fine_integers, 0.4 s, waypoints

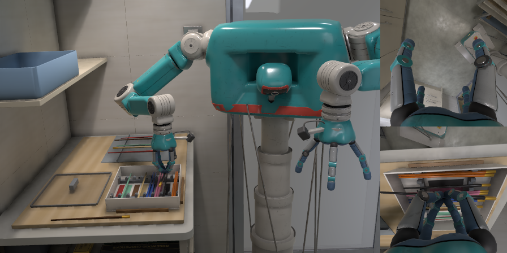R 288 -309 871, 1 0 -100, 88 -47 0, 5, tips 0 -9 122, 9 0 122, 0 9 122, -8 0 122. L 504 205 1011, 0 0 -100, 0 -100 0, 126, tips 0 73 123, 73 0 123, 0 -73 123, -73 0 123. Base. Camera 1394 208 1387, -89 -34 -29, -35 94 -4
28836,-30860,87101,-26912,-16205,-94,496,0,-895,12169,945,0,12245,0,941,12223,-787,0,12243,50353,20458,101061,31413,14,-17,12610,0,7272,12312,7280,0,12308,0,-7278,12309,-7280,0,12308,0,0,0

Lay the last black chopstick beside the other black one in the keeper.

30109,-29666,86652,-26457,-16890,-215,0,0,-304,11857,-251,0,11546,0,-152,11620,409,0,11544,50343,20448,101031,31413,13,-30,12610,0,7274,12311,7281,0,12307,0,-7282,12307,-7281,0,12307,5,-7,1
